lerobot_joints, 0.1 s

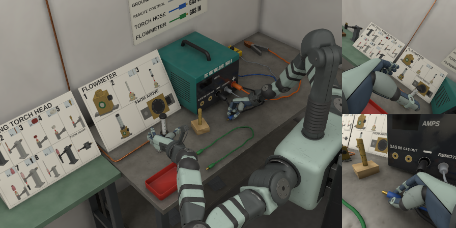R joints 116 47 1 96 -37 -3 -21, 529 -271 14, 7 70 -71, 100 -8 3, 4, tips 13 26 105, 13 48 106, 5 37 58, -9 34 53. L joints 148 83 46 139 30 25 22, 491 202 296, 51 -83 -23, -83 -54 13, 81, tips 13 10 103, 18 -89 104, 3 -89 105, -11 -90 102. Torso joints 723. Base. Camera -298 1012 1322, 52 -56 -65, -76 -65 -6
{"right_j1.pos": 115.6, "right_j2.pos": 46.9, "right_j3.pos": 0.9, "right_j4.pos": 95.8, "right_j5.pos": -36.8, "right_j6.pos": -2.8, "right_j7.pos": -20.6, "right_grip.pos": 5, "right_thumb_x.pos": 12.6, "right_thumb_y.pos": 26.3, "right_thumb_z.pos": 104.7, "right_index_x.pos": 13.2, "right_index_y.pos": 47.9, "right_index_z.pos": 105.9, "right_middle_x.pos": 5.3, "right_middle_y.pos": 37.2, "right_middle_z.pos": 57.6, "right_ring_x.pos": -8.9, "right_ring_y.pos": 34.2, "right_ring_z.pos": 52.9, "left_j1.pos": 148.4, "left_j2.pos": 83.4, "left_j3.pos": 45.7, "left_j4.pos": 138.6, "left_j5.pos": 29.5, "left_j6.pos": 25.5, "left_j7.pos": 21.6, "left_grip.pos": 100, "left_thumb_x.pos": 12.6, "left_thumb_y.pos": 10.3, "left_thumb_z.pos": 103.3, "left_index_x.pos": 17.8, "left_index_y.pos": -89.0, "left_index_z.pos": 104.3, "left_middle_x.pos": 3.4, "left_middle_y.pos": -89.5, "left_middle_z.pos": 105.3, "left_ring_x.pos": -10.6, "left_ring_y.pos": -90.1, "left_ring_z.pos": 102.1, "t1.pos": 722.8, "forward.pos": 0.0, "left.pos": 0.0, "turn_left.pos": 0.0}

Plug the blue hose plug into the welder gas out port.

{"right_j1.pos": 121.5, "right_j2.pos": 46.1, "right_j3.pos": -0.8, "right_j4.pos": 102.1, "right_j5.pos": -33.8, "right_j6.pos": 0.6, "right_j7.pos": -19.2, "right_grip.pos": 0, "right_thumb_x.pos": 14.7, "right_thumb_y.pos": 46.3, "right_thumb_z.pos": 97.7, "right_index_x.pos": 17.1, "right_index_y.pos": 28.9, "right_index_z.pos": 97.9, "right_middle_x.pos": 5.3, "right_middle_y.pos": 37.2, "right_middle_z.pos": 55.9, "right_ring_x.pos": -8.1, "right_ring_y.pos": 34.2, "right_ring_z.pos": 51.4, "left_j1.pos": 148.5, "left_j2.pos": 83.6, "left_j3.pos": 45.7, "left_j4.pos": 138.6, "left_j5.pos": 29.6, "left_j6.pos": 25.4, "left_j7.pos": 21.6, "left_grip.pos": 100, "left_thumb_x.pos": 12.6, "left_thumb_y.pos": 10.3, "left_thumb_z.pos": 103.3, "left_index_x.pos": 17.8, "left_index_y.pos": -89.0, "left_index_z.pos": 104.3, "left_middle_x.pos": 3.4, "left_middle_y.pos": -89.5, "left_middle_z.pos": 105.3, "left_ring_x.pos": -10.6, "left_ring_y.pos": -90.1, "left_ring_z.pos": 102.1, "t1.pos": 722.7, "forward.pos": 0.0, "left.pos": 0.1, "turn_left.pos": 0.0}
